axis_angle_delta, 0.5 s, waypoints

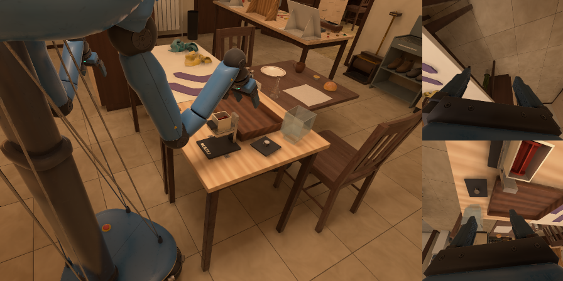R 474 -420 1047, 46 -19 -87, 26 96 -7, 72. L 452 383 979, 38 17 -91, -41 91 0, 94. Base. Camera -412 -634 1555, 72 29 -63, 42 -90 6

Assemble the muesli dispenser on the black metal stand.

right position: 15.1 -11.9 -1.6; rotation: 0.35 -0.31 -0.88 6.5
left position: 0.0 -0.2 0.1; rotation: 0.98 -0.19 -0.08 0.1
base: 0.0 0.0 0.0
